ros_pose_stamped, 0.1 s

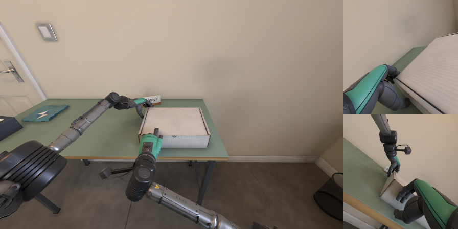R 543 91 42, 60 -2 -80, 80 0 60, 20, tips 13 22 124, 21 57 126, 4 57 126, -11 113 119, -27 69 109. L 779 139 53, 18 -34 -92, -83 45 -33, 55, tips 15 -12 125, 21 -82 125, 4 -81 126, -13 -82 121, -28 -84 109. Base. Head 0 22. Camera 186 0 442, 83 0 -56, 0 -100 0
right_pose: {position: {x: 0.5435, y: 0.0911, z: 0.0418}, orientation: {x: 0.674, y: 0.667, z: 0.218, w: 0.232}}
right_gripper: {position: 0.0198}
right_thumb: {thumb_x: 0.0129, thumb_y: 0.0218, thumb_z: 0.1243}
right_index: {index_x: 0.0213, index_y: 0.0566, index_z: 0.1257}
right_middle: {middle_x: 0.0042, middle_y: 0.0566, middle_z: 0.1257}
right_ring: {ring_x: -0.0115, ring_y: 0.1135, ring_z: 0.1189}
right_little: {little_x: -0.0271, little_y: 0.0687, little_z: 0.1090}
left_pose: {position: {x: 0.7790, y: 0.1389, z: 0.0533}, orientation: {x: 0.485, y: -0.852, z: 0.199, w: 0.005}}
left_gripper: {position: 0.0547}
left_thumb: {thumb_x: 0.0150, thumb_y: -0.0119, thumb_z: 0.1248}
left_index: {index_x: 0.0211, index_y: -0.0818, index_z: 0.1254}
left_middle: {middle_x: 0.0041, middle_y: -0.0815, middle_z: 0.1256}
left_ring: {ring_x: -0.0126, ring_y: -0.0820, ring_z: 0.1214}
left_little: {little_x: -0.0277, little_y: -0.0842, little_z: 0.1093}
base: {forward: 0.0000, left: 0.0000, turn_left: 0.000}
head: {pan: 0.002, tilt: 0.382}

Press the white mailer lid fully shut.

right_pose: {position: {x: 0.5446, y: 0.0911, z: 0.0374}, orientation: {x: 0.674, y: 0.668, z: 0.217, w: 0.230}}
right_gripper: {position: 0.0207}
right_thumb: {thumb_x: 0.0129, thumb_y: 0.0217, thumb_z: 0.1243}
right_index: {index_x: 0.0213, index_y: 0.0565, index_z: 0.1257}
right_middle: {middle_x: 0.0041, middle_y: 0.0576, middle_z: 0.1254}
right_ring: {ring_x: -0.0125, ring_y: 0.1094, ring_z: 0.1209}
right_little: {little_x: -0.0270, little_y: 0.0686, little_z: 0.1090}
left_pose: {position: {x: 0.7791, y: 0.1388, z: 0.0527}, orientation: {x: 0.485, y: -0.852, z: 0.199, w: 0.005}}
left_gripper: {position: 0.0540}
left_thumb: {thumb_x: 0.0149, thumb_y: -0.0121, thumb_z: 0.1247}
left_index: {index_x: 0.0212, index_y: -0.0806, index_z: 0.1254}
left_middle: {middle_x: 0.0041, middle_y: -0.0814, middle_z: 0.1255}
left_ring: {ring_x: -0.0125, ring_y: -0.0819, ring_z: 0.1213}
left_little: {little_x: -0.0272, little_y: -0.0838, little_z: 0.1093}
base: {forward: -0.0001, left: 0.0000, turn_left: 0.000}
head: {pan: -0.001, tilt: 0.384}
